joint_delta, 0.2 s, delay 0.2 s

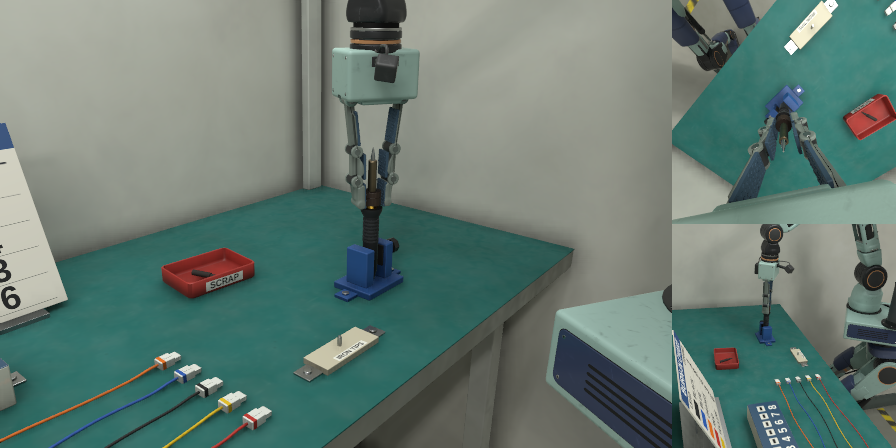R joints -22 15 9 110 -4 55 32, 408 217 139, 1 -1 -100, -1 100 -1, 24. Torso joints 278. Camera -281 518 361, 88 -32 -34, -34 -94 1

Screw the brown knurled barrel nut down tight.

R430496423503524500999476
